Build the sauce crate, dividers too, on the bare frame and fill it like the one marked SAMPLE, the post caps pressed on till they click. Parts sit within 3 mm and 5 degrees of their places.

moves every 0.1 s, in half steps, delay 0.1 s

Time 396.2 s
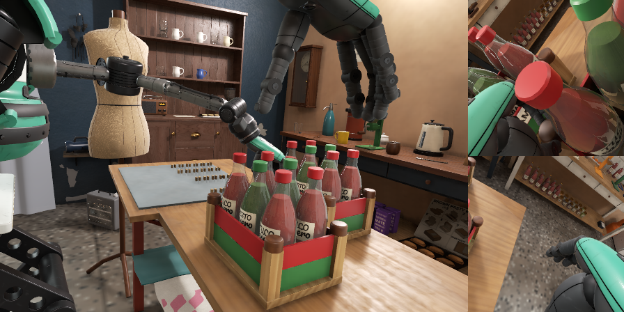C512 R524503338500600500597500524096t515488623i521606624m504606625r487607622l472604602e448474266 L528559446501600501400501501028t515475624i524432625m506431625r489457556l478458551e424495473

L501480502
L500480500i500499500m500499500r501503510l501503509
L499486498t500494499i500501500m500501500r501503509l501503508e500486500
Lt500491499i500502500m500502500r500501505l501501504
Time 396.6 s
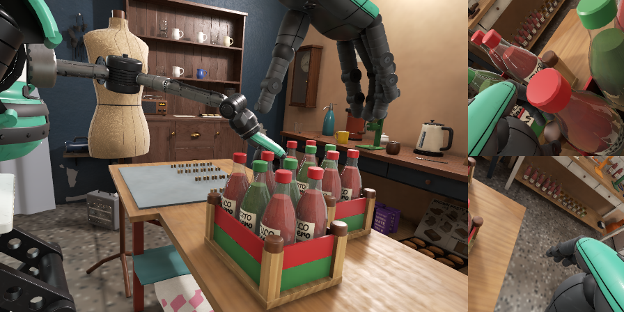C512 R524503338500600500597500524096t515488623i521606624m504606625r487607622l472604602e448474266 L528556447501600501400501501027t515474624i524432625m506431624r490459561l479461556e424493473

Lt500502501i500500501m500500501r500500503l500500502
Lm500500501
L498496501t500508501i500496500m500497501r500500502
L494476502t500510500i500492500m500492500r500500501
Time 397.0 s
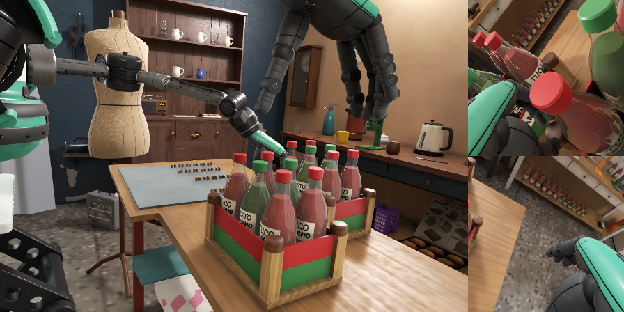C512 R524503338500600500597500524096t515488623i521606624m504606625r487607622l472604602e448474266 L528556446501600501400501501026t515473625i524432626m506432625r490460566l479461559e424492473

L486452500t500514500i500487500m500487500
L461438501t500517500i500484500m500484500
L432436504t500512500
L412440504e433454555
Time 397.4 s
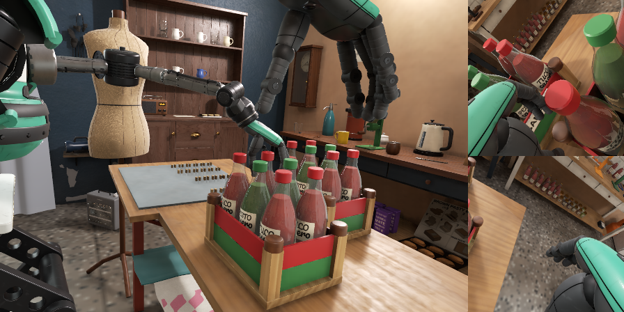C512 R524503338500600500597500524096t515488623i521606624m504606625r487607622l472604602e448474266 L523546447501600501400501501057t515489625i524417626m506417626r490460566l479461560e418486479

L402442503e428456551
L402444500e422458545
L403442495
L408436481
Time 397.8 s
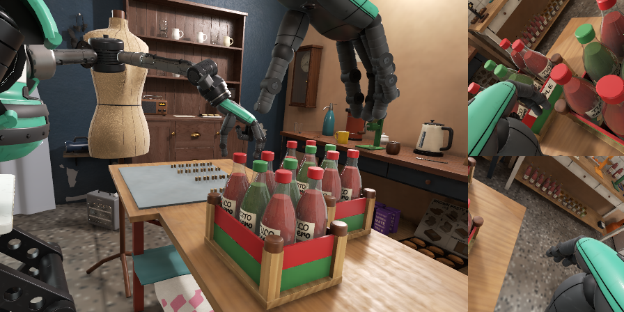C512 R524503338500600500597500524096t515488623i521606624m504606625r487607622l472604602e448473266 L504534447502600501400502501065t515493625i524413625m506413625r490460566l479461560e402478489

L417436466
L434432449
L450432433e492454489
L468434417e519454475
